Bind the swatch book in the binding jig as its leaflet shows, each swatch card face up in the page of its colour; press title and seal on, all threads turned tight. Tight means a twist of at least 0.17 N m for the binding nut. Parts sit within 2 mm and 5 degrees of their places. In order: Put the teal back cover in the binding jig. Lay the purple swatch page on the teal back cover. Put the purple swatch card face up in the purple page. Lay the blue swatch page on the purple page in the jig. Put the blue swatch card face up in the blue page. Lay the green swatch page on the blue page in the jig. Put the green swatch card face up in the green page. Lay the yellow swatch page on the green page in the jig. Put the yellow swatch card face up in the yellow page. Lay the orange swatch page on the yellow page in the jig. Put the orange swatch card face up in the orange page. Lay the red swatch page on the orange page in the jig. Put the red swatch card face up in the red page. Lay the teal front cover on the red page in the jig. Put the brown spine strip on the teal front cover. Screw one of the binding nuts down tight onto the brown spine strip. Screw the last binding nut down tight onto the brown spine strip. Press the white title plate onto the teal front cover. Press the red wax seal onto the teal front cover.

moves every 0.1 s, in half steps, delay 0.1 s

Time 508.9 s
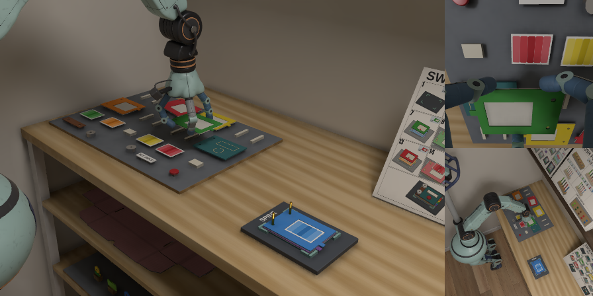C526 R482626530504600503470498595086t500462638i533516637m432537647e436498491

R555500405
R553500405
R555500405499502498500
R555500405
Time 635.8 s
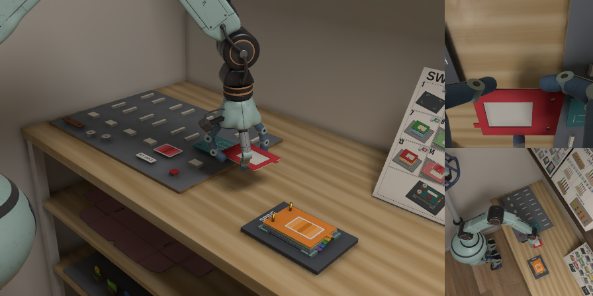C526 R513626487504600503479498598085t500462638i533516637m434538646e451501470

R541500403498498499500
R543502404498498499500
R543500404500498500500
R541500403500498500500
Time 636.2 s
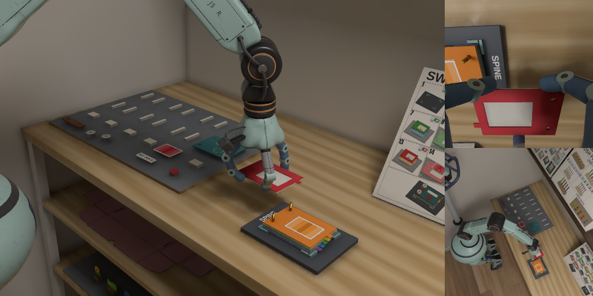C526 R523626465504600502477499597085t500462638i533516637m434538646e457504460

R538500413498498499500
R533500424498498499500
R526500441
R520500458
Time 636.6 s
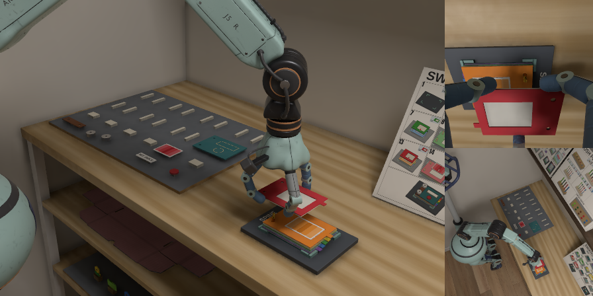C526 R531626446504600503475498597085t500462638i533516637m434538646e462508451

R510500480
hold
hold
hold
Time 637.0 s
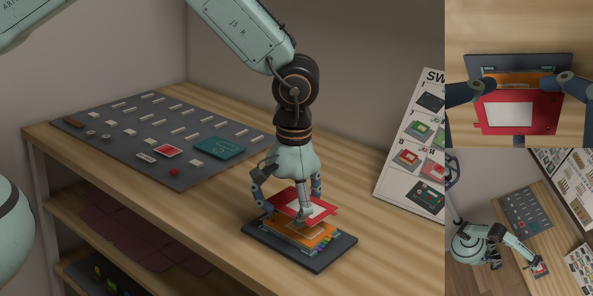C526 R534626441504600503475498597085t500462638i533516637m434538646e463510448

hold
R502510501
R502522501
R504524501499500498500
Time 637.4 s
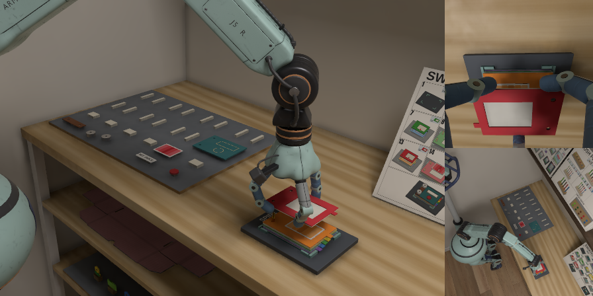C526 R534627441504600502475499597085t500462638i533516637m434538646e464511448

R504520501
R500512500
hold
R500500500
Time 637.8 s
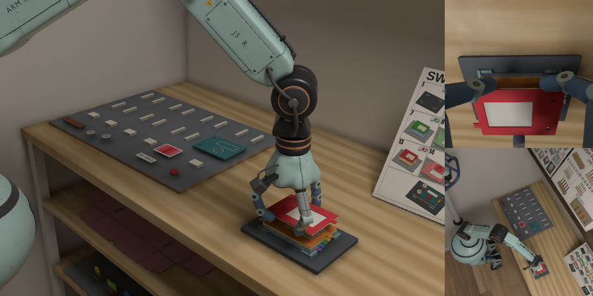C526 R534631441505600502475500597085t500462638i533516637m434538646e465513448

hold
hold
R500506500
R500510500
R499510502
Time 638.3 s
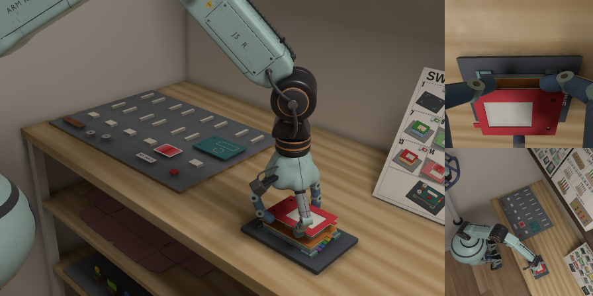C526 R534632441505600502475500597085t500462638i533516637m434538646e465513448

R499508502
R500510500
R500512500
R500514500
